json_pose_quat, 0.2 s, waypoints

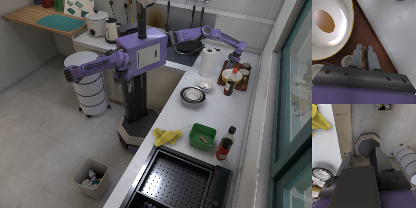R 331 -310 1077, 0 0 -100, -71 -71 0, 60. L 332 711 834, -6 -30 -95, -98 20 0, 15. Base. Camera 1217 -709 1899, -58 42 -70, 57 82 2
{"right": {"position": [0.331, -0.310, 1.077], "rotation": [0.000, 0.924, -0.382, 0.001], "gripper": 0.060}, "left": {"position": [0.332, 0.711, 0.834], "rotation": [0.121, 0.624, -0.766, 0.101], "gripper": 0.015}, "base": [0.000, 0.000, 0.000]}

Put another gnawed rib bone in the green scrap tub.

{"right": {"position": [0.331, -0.310, 1.076]}, "left": {"position": [0.333, 0.719, 0.861], "rotation": [0.121, 0.623, -0.766, 0.100], "gripper": 0.009}}
